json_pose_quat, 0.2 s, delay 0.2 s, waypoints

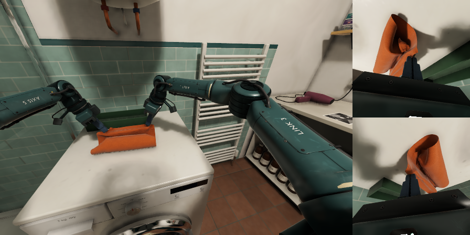R 626 -53 93, 19 36 -92, -87 49 1, 2. L 648 148 81, 8 -39 -92, 98 22 -1, 2. Base. Camera 116 -28 386, 84 -27 -47, -31 -95 0
{"right": {"position": [0.626, -0.053, 0.093], "rotation": [0.176, -0.495, 0.844, 0.107], "gripper": 0.002}, "left": {"position": [0.648, 0.148, 0.081], "rotation": [0.157, 0.610, 0.765, -0.132], "gripper": 0.002}, "base": [0.000, 0.000, 0.000]}

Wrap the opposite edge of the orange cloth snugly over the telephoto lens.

{"right": {"position": [0.574, -0.046, 0.099], "rotation": [0.094, -0.740, 0.656, 0.111], "gripper": 0.003}, "left": {"position": [0.607, 0.154, 0.087], "rotation": [0.081, 0.801, 0.581, -0.121], "gripper": 0.003}, "base": [-0.001, 0.000, 0.000]}
